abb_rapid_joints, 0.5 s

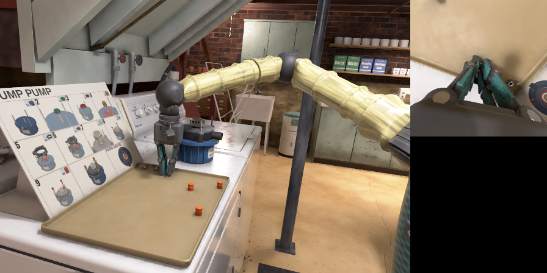R joints 126 55 49 105 107 76 -47, 719 -353 24, 0 0 -100, 100 -3 0, 10. Torso joints 560. Camera 539 472 342, 8 -97 -24, -99 -10 7
MoveAbsJ [125.5,55.3,49.5,105.4,106.6,75.6,-47.4], vmax, fine, tool0;
g_MoveTo 9.9;
Set_torso [559.9];

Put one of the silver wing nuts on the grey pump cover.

MoveAbsJ [127.3,55.2,50.1,105.0,108.0,77.6,-47.8], vmax, fine, tool0;
g_MoveTo 0.2;
